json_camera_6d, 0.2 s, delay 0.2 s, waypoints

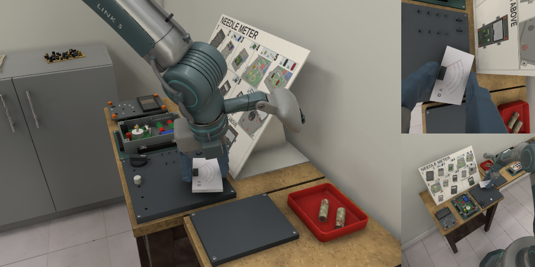R 40 71 662, 19 62 76, 98 -19 -10, 58. Base. Camera 431, -3 -86 -50
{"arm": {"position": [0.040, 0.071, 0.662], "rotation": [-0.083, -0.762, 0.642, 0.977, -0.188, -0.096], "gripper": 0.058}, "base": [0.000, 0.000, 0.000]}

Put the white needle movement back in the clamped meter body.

{"arm": {"position": [0.039, 0.057, 0.654], "rotation": [-0.088, -0.761, 0.643, 0.977, -0.193, -0.095], "gripper": 0.055}, "base": [0.000, 0.000, 0.000]}
